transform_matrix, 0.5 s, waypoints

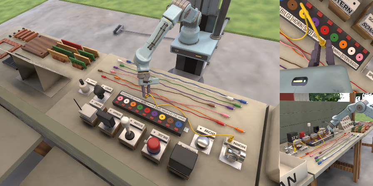R 808 19 103, 57 35 -74, 70 -67 23, 15. Camera 1246 317 768, -51 -38 -77, -51 86 -9
matrix: 0.419 0.704 0.574 0.808 0.651 -0.673 0.350 0.019 0.633 0.227 -0.740 0.103; gripper: 0.015

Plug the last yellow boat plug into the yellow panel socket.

matrix: 0.412 0.478 0.776 0.839 0.245 -0.878 0.411 0.102 0.878 0.021 -0.479 0.112; gripper: 0.000
